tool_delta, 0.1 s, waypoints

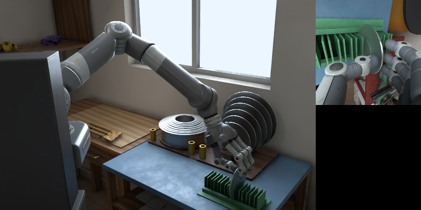R 244 605 984, 36 88 -32, 66 -48 -58, 9, tips 0 8 164, 30 40 179, 0 40 178, -30 40 179. Base. Camera 721, -1 34 94, 100 4 0

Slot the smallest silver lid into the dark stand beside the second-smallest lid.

R500500500500501500492t500500500i500492499m500492499r500492499 B500500500
